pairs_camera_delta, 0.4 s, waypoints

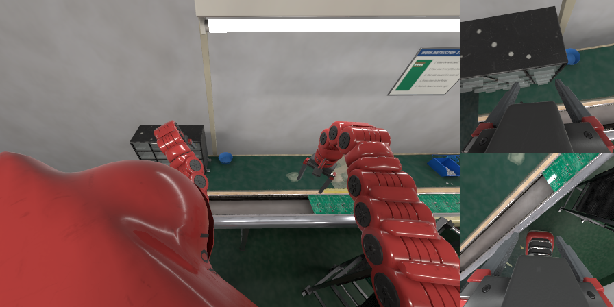R 323 121 669, 0 70 71, 71 50 -49, 80. L -240 -39 896, 2 22 98, 100 4 -3, 76. Camera 917, 0 -70 -72

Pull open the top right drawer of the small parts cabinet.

R: position x=+0 y=+0 z=+0 | L: position x=+21 y=+7 z=+40 rotation rx=+2.1 ry=-2.3 rz=-3.0
